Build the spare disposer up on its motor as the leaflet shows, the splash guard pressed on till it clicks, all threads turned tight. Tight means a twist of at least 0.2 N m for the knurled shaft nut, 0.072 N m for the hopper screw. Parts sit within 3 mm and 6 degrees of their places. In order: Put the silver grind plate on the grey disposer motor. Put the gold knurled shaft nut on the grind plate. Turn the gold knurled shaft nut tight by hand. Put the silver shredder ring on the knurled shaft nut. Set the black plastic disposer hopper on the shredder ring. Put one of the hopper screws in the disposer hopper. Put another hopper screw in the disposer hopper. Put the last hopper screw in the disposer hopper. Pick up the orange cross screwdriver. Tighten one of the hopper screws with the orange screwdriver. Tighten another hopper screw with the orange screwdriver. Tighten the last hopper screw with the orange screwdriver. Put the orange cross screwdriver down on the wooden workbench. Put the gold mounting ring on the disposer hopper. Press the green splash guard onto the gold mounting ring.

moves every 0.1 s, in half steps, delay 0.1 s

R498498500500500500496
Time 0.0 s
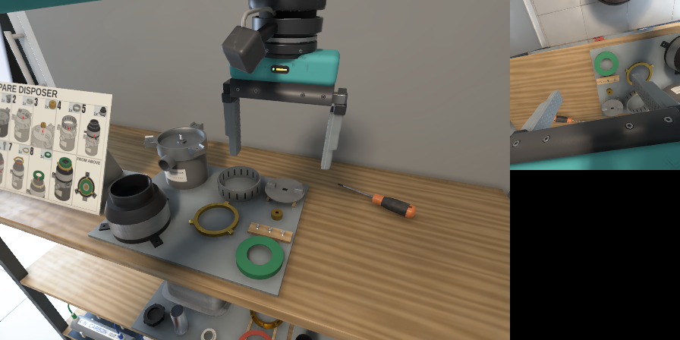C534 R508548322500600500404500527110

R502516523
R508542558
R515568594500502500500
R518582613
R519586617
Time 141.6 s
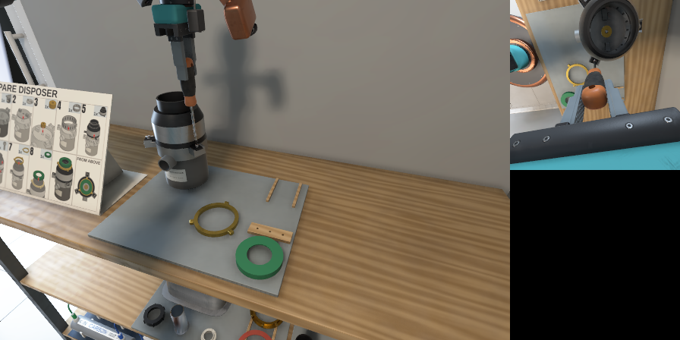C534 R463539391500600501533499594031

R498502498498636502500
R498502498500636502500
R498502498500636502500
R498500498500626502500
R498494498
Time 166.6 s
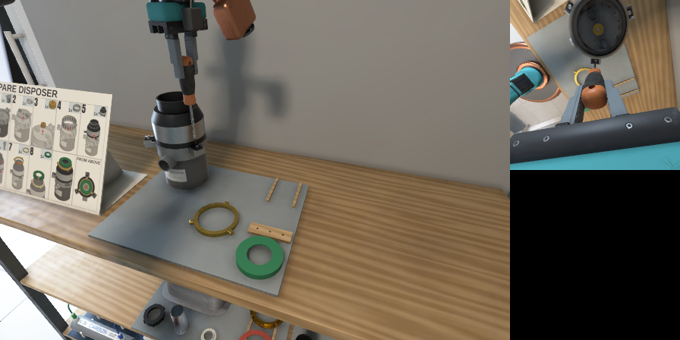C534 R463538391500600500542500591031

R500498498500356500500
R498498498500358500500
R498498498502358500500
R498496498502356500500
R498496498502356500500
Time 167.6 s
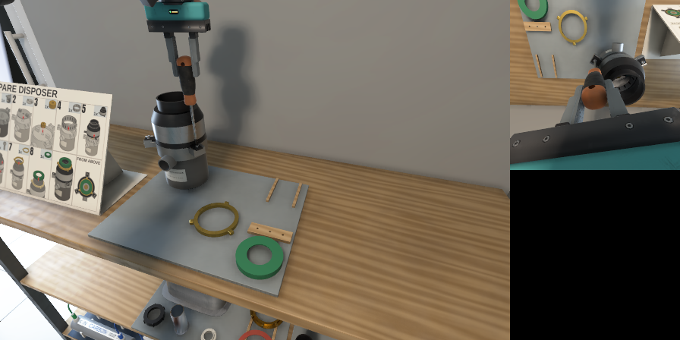C534 R463538392500600500400500497031

R498496498500358500500
R499496496500358500500
R501496496500356500500
R500498498500356500500
R500498498500356500500
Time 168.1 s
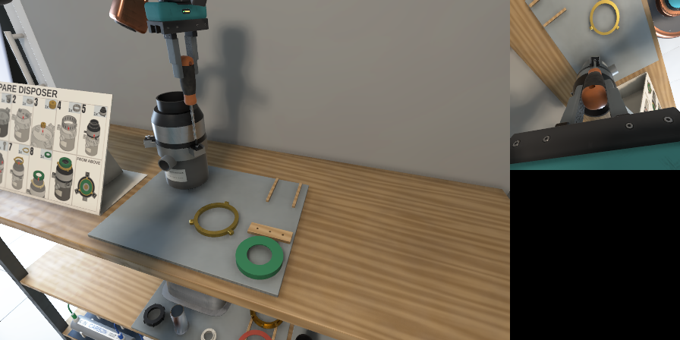C534 R463538391500600500450500413031

R498498498500364500500
R498502498498402500500
R498506498498446500500
R500508498
R500508498500504500500
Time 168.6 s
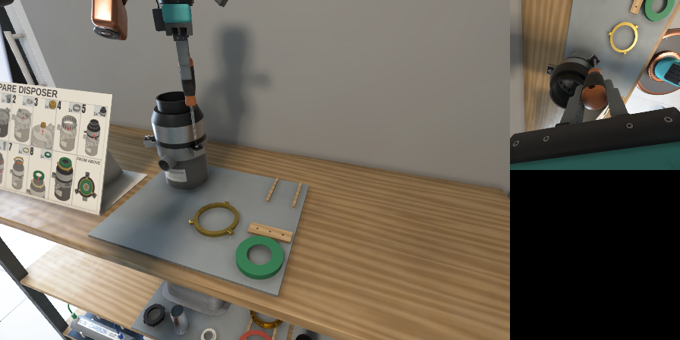C534 R463539391500600500521500402031

R498504498500546500500
R498502498500590500500
R498500498498624502500
R500500498500640502500
R498500498500644502500
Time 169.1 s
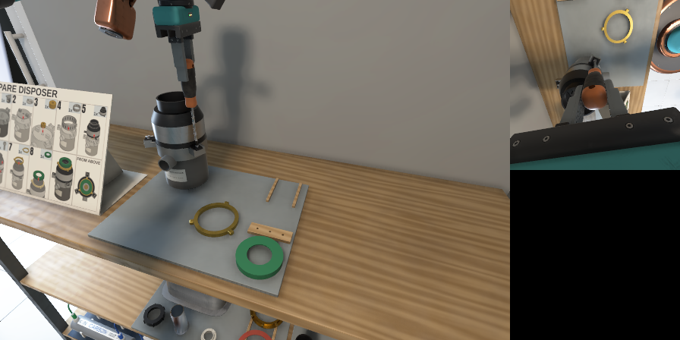C534 R463540392500600500475500403031

R498500498500646500500
R498500498500644500500
R498500498500644500500
R499500496500644502500
R499500496500646500500
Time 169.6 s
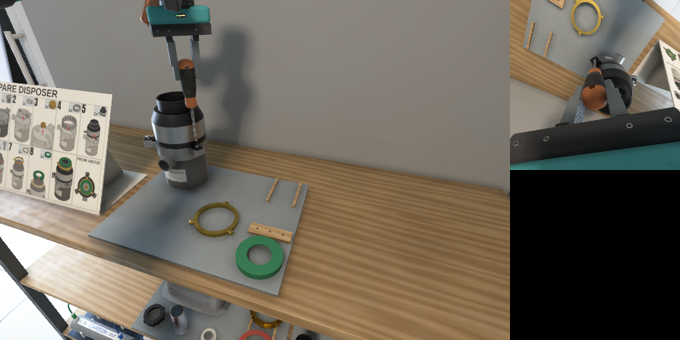C534 R463540392500600500405500470031

R498500498500646500500
R498500498498646500500
R498500498498644502500
R498500498498636502500
R498500498500600502500
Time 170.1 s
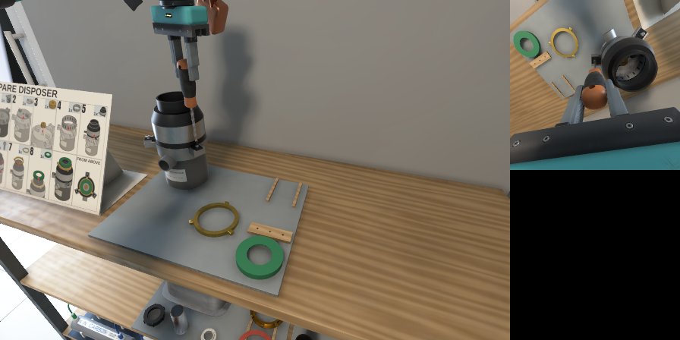C534 R463540392500600500424500565031

hold
hold
hold
hold
R496498497498494502500
R496496497498486502500
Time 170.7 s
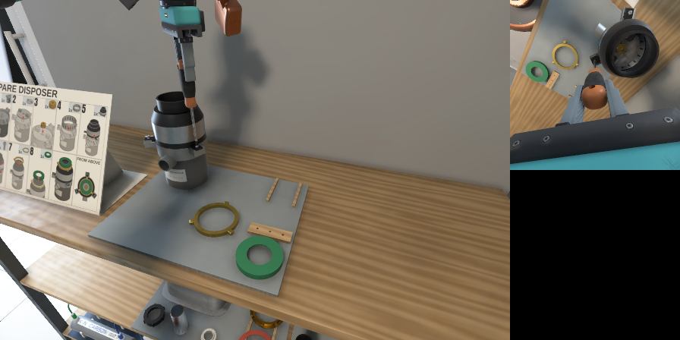C534 R463540392500600500449500586031

R496492497500484502500
R499488496
R499486496500496502500
hold
hold
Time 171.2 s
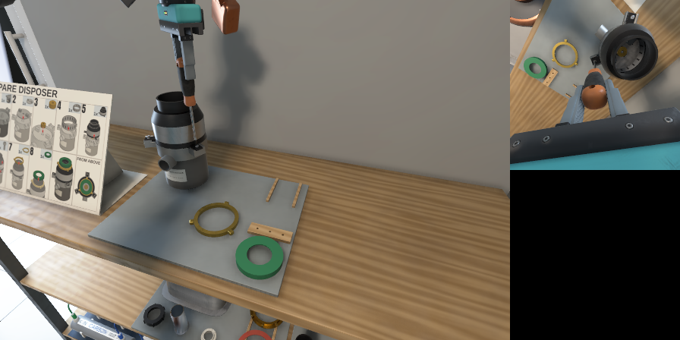C534 R463539391500600500443500582031

hold
R498478498
R496462497500496498500
R487454492500480498500
R474464485500458500500
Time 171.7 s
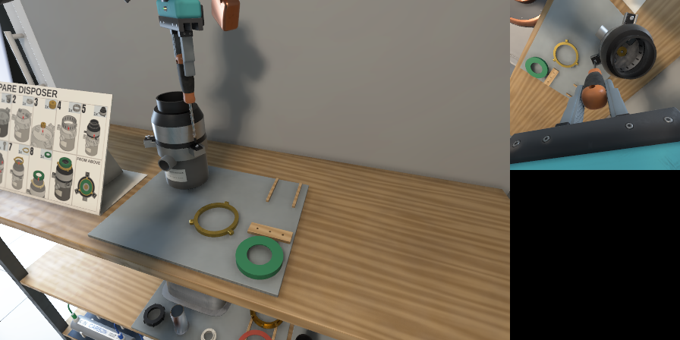C534 R463536391500600500443500582031

R458478474500428500500
R445492467500404500500
R435498466502390500500
R432502469502386502500
R430504481500384502500
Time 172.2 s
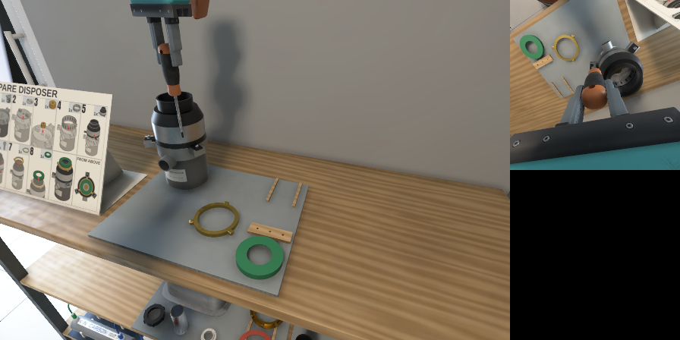C534 R455532387501600500411501545031

R430506491500384502500
R430506507500382500500
R432506518500382502500
R437504531500382502500
R444504540500384502500
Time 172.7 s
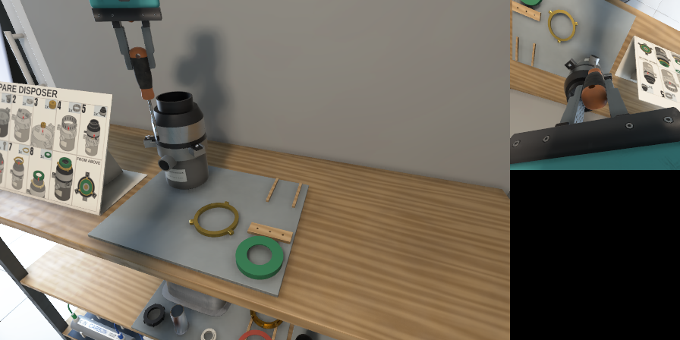C534 R441534386501600500406501465031

R454504552500384500500
R460504560500384500500
R466504565500382500500
R470504564500388502500
R479502545500420502500
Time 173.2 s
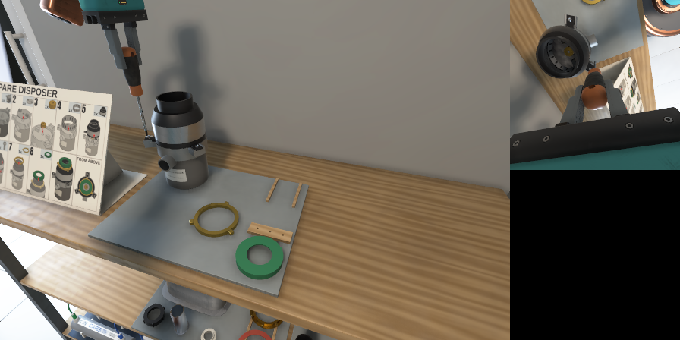C534 R431535397500600500463500407031

R487500524500456500500
hold
R500496498
hold
hold
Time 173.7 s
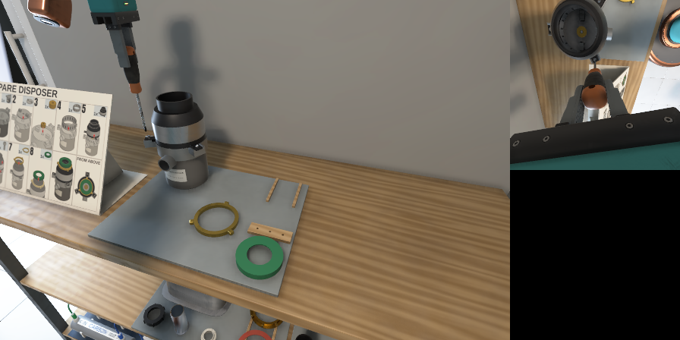C534 R428536403500600500498500400031

hold
hold
R501496496
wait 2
R501510496
R502520498
R502524498
R500516498500508500500
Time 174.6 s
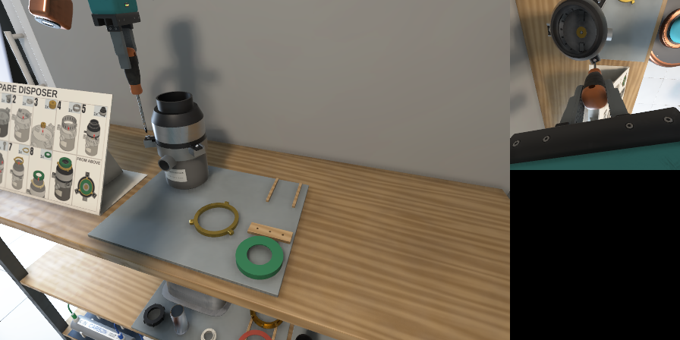C534 R428537403500600500498500400031

R501506496500546500500
R499502496500590500500
R500502498500624502500
R500500498500632502500
R500500498500598502500
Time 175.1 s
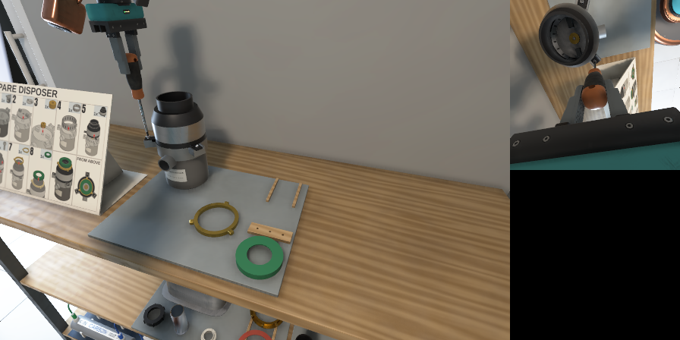C534 R429539403501600500461500408031

R499500496502556500500
hold
hold
R500500498
hold
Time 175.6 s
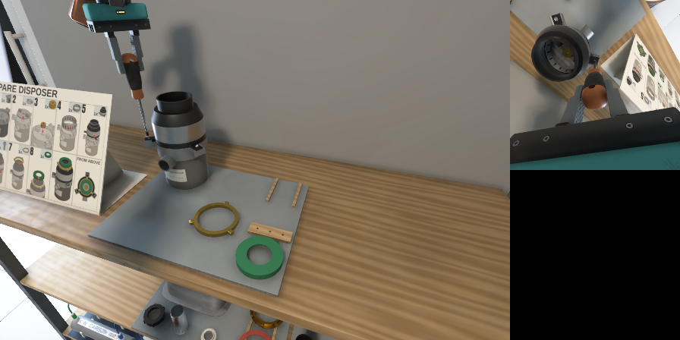C534 R429539403501600500425501433031

R500500498500524502500
R500500498500566500500
R500502498500610500500
R498502498500634500500
R498502498500642500500
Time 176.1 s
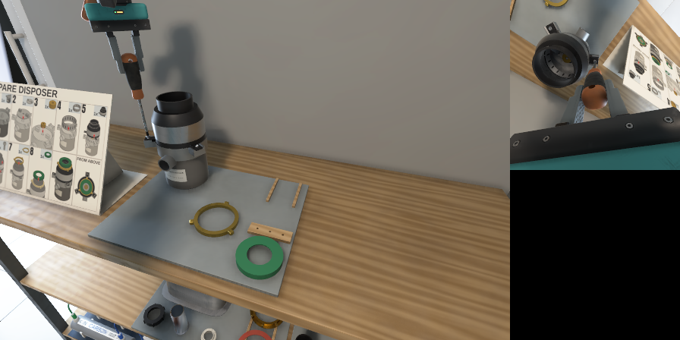C534 R429539403500600500410500457031

R498502498500644500500
R500502498500644500500
R500500498500644500500
R500500498500644500500
R498500498500644500500
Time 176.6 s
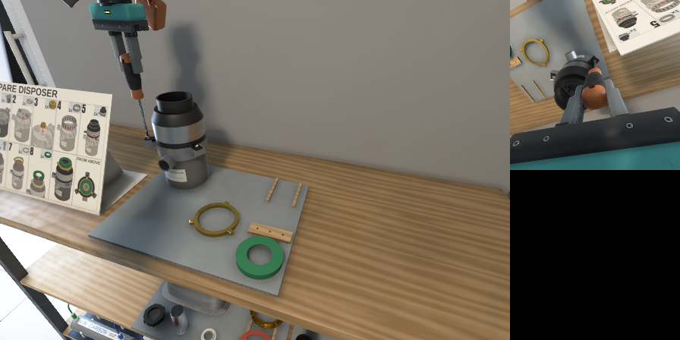C534 R429539403500600500415500553031

R498500498500644500500
R498500498500644500500
R498500498500646500500
R498500498500646500500
R500500498500646500500
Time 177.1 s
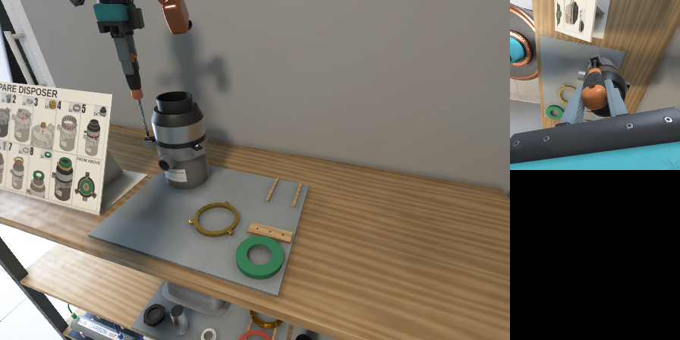C534 R429539403500600500501500600031

R500500498500644500500
R500500498500644502500
R500500498500644502500
R500496498500614502500
R500490498500562500500
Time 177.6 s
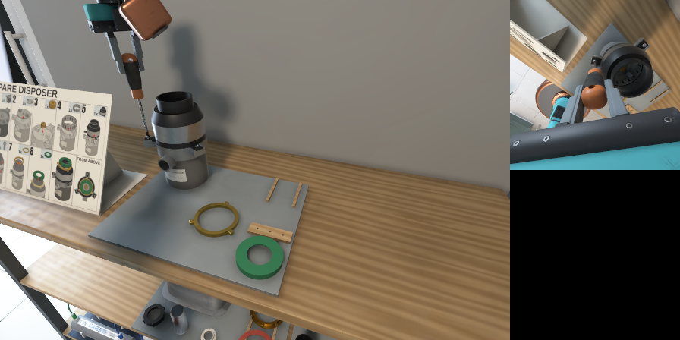C534 R429539403500600500586500551031

R501486496500492500500
R501486496500428500500
R501490494500386500500
R501494496500364500500
R500498498500360500500
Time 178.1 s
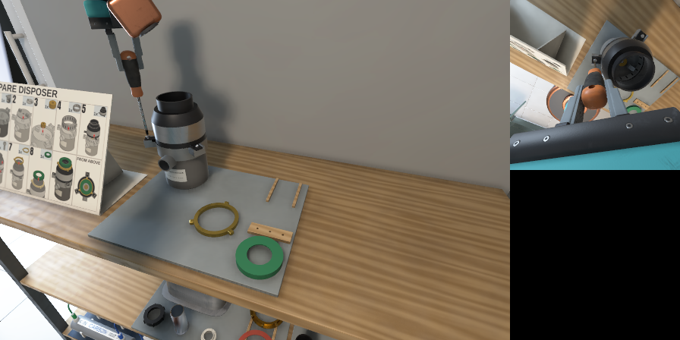C534 R429538403500600500584500554031

R500498498500358500500
R500498498500358500500
R500496498502356500500
R501496496502356500500
R501496496502356500500
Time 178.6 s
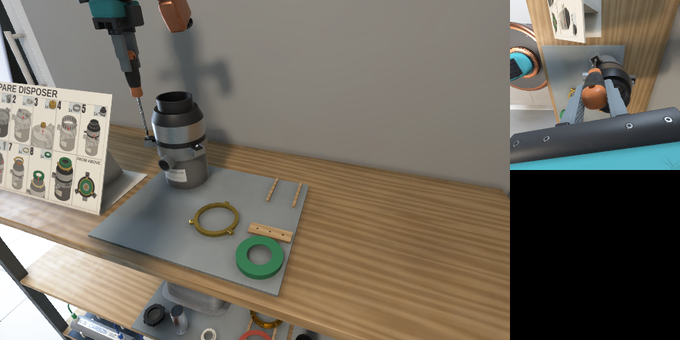C534 R429538403500600499499501600031

R501498496502358500500
R500498498500358500500
R500498498500356500500
R500496498500356500500
R500496498500356502500
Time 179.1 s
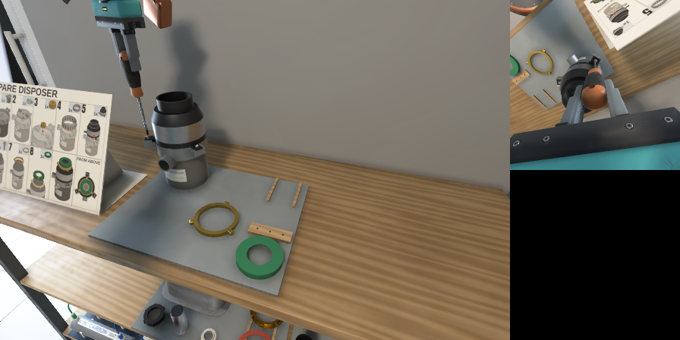C534 R429538403501600500415501552031

R500496498500358502500
R500498498500358502500
R500498498500358500500
R501498496500356500500
R501496496500356500500
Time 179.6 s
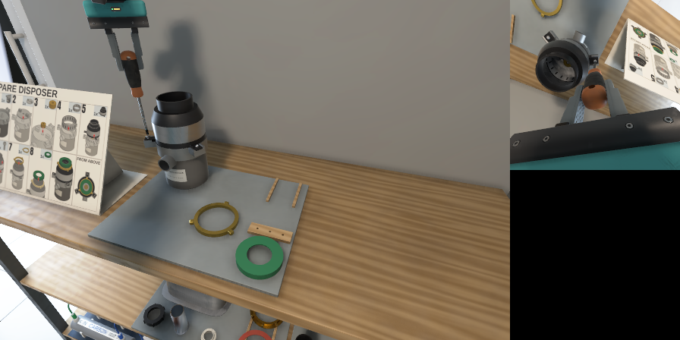C534 R429538403500600500411500455031

R501496496500356502500
R500496498500356502500
R500496498500356500500
R500498498500356500500
R500500498500382500500
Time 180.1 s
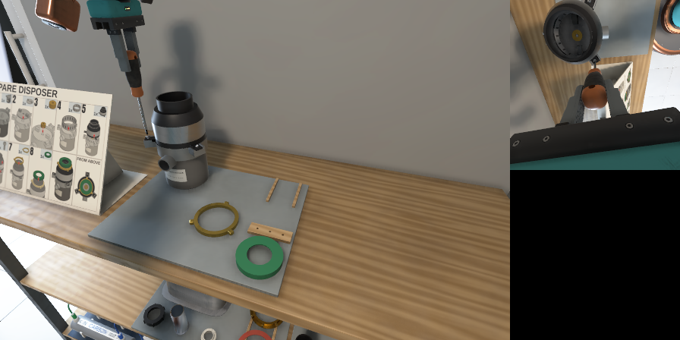C534 R429538403500600500492500400031

R500504498500426500500
R500506498
R500508498
R499506496500522500500
R499502496500566500500
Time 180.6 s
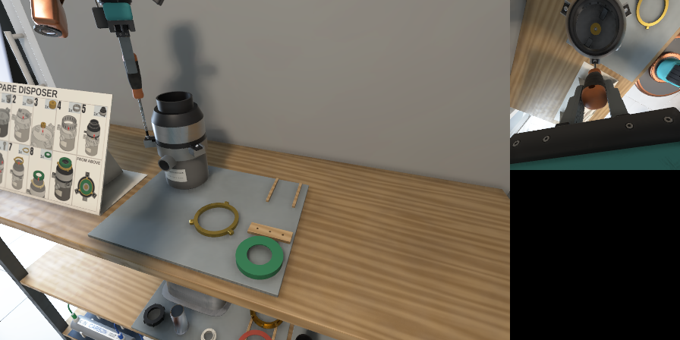C534 R429539403500600500544500410031

R498500498498608500500
R500500498498634502500
R500500498500618502500
R501500496500576502500
hold
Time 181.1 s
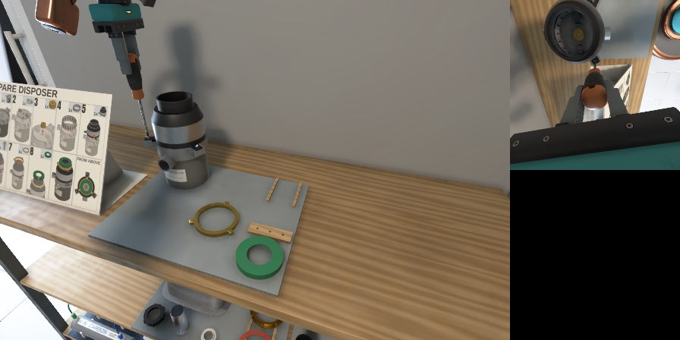C534 R429539403500600500479500402031

R501500496500510500500
hold
hold
R500500498500546500500
R500502498498592500500
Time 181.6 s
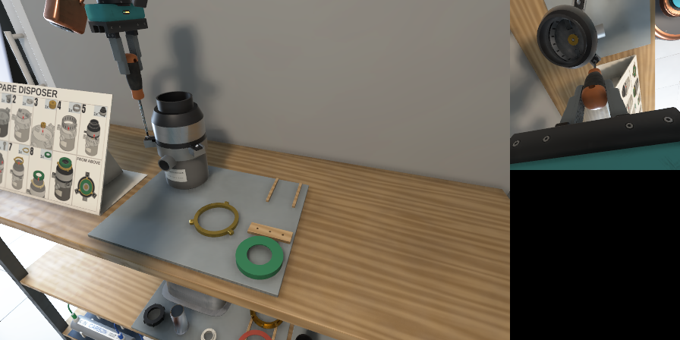C534 R429539403500600501464501407031

R500502498500630500500
R500502498500642500500
R501502496500646500500
R501502496500646500500
R501502496500646500500
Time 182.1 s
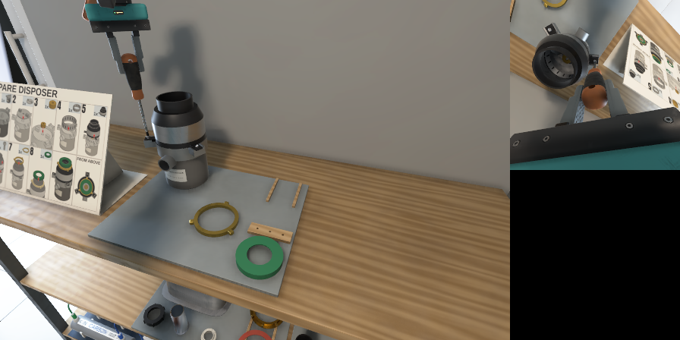C534 R429539403500600500408500460031

R501502496500646500500
R500502498498648500500
R500502498498648500500
R500502498498646500500
R498502498498646500500
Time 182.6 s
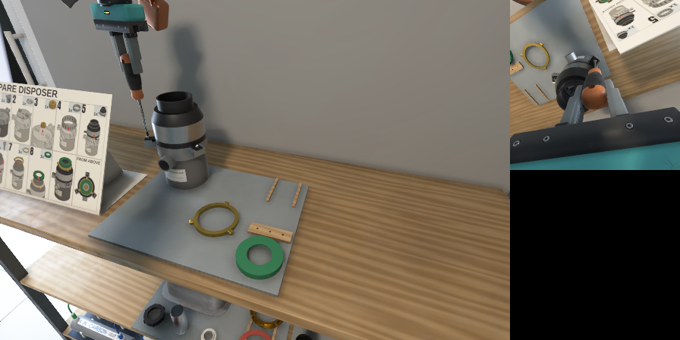C534 R429539403500600500419499559031

R499500496498646500500
R498500498498646500500
R500500498498646500500
R500500498498646500500
R501500496498648500500
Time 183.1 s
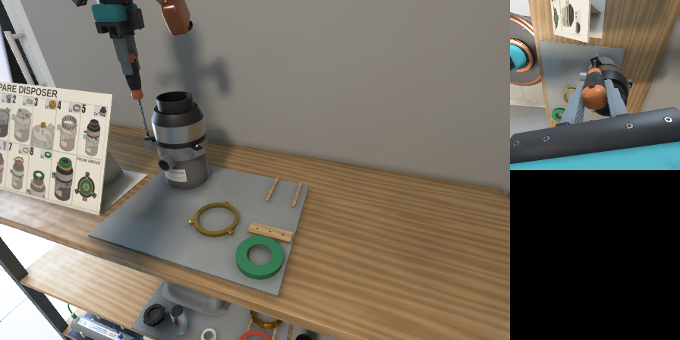C534 R429539403500600501509499600031

R501500496498648500500
R501500496498648500500
R500500498498636502500
R500494498498590502500
R500488498498530502500
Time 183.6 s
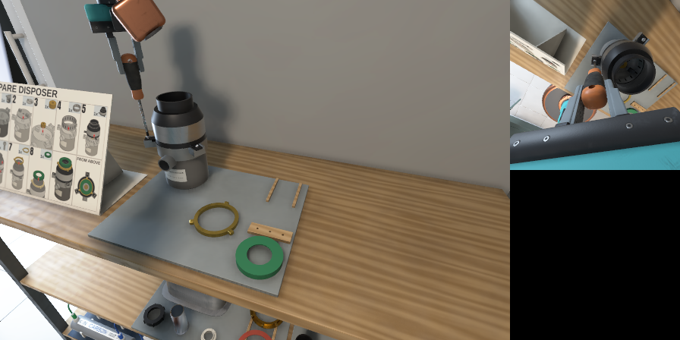C534 R429539403500600501591500542031

R501486496498458500500
R501488496500404500500
R500492498500372500500
R500496498502360500500
R500496498502358500500
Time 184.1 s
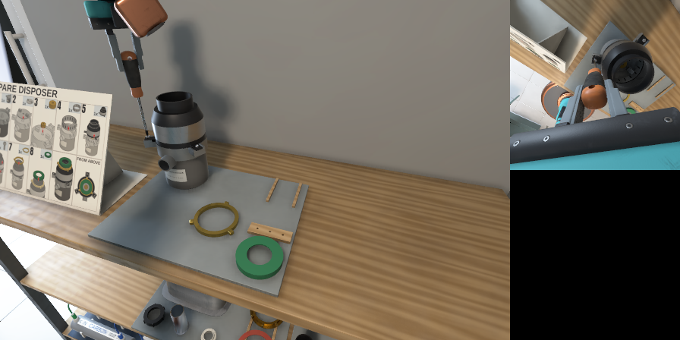C534 R429538403500600499579501562031

R500498498502356500500
R500496498502356500500
R500498498500356500500
R500498498500358500500
R501498496502358500500
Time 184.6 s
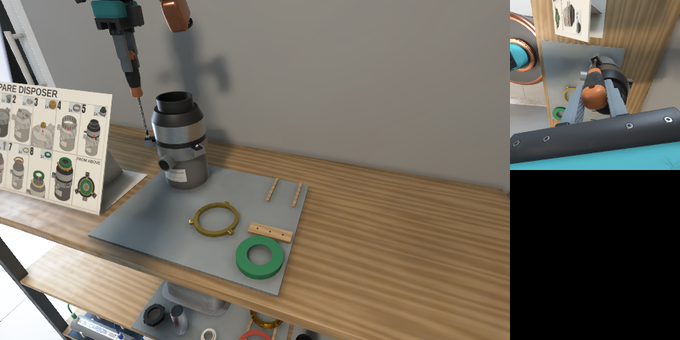C534 R429538403500600499489501599031

R501496496502356500500
R501496496502356500500
R500496498500356500500
R500498498500358500500
R500498498500356502500
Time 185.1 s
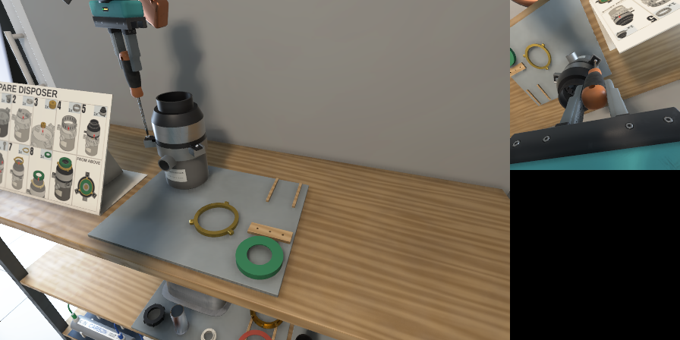C534 R429538403501600500410501543031

R501496496500356502500
R501496496500356502500
R500496498500358500500
R500498498500358500500
R500498498500356500500
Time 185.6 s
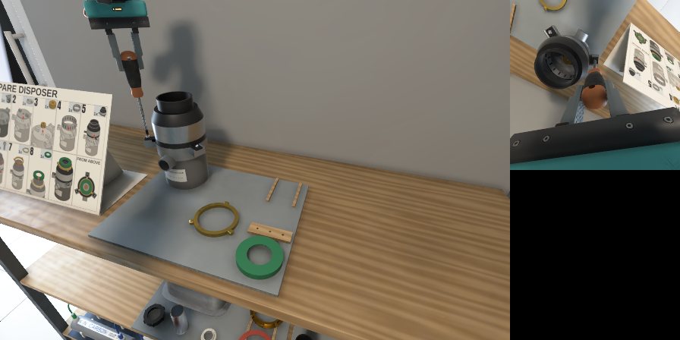C534 R429538403500600500416500445031

R500498498500356502500
R500496498500356502500
R500496498500358500500
R500498498500364500500
R501502496500402500500
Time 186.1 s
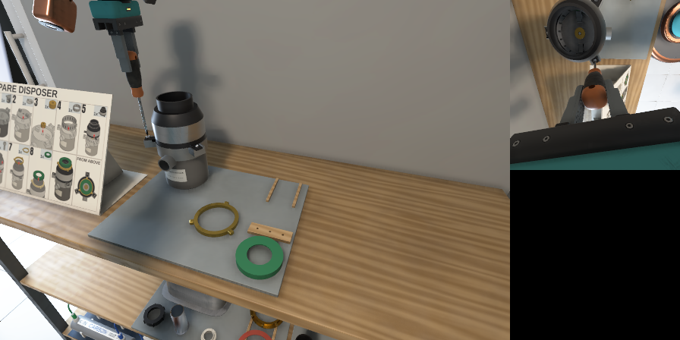C534 R429538403500600500502500400031

R501506496498446500500
R500508498
R500506498500504498500
R498504498500544500500
R501502496500590500500
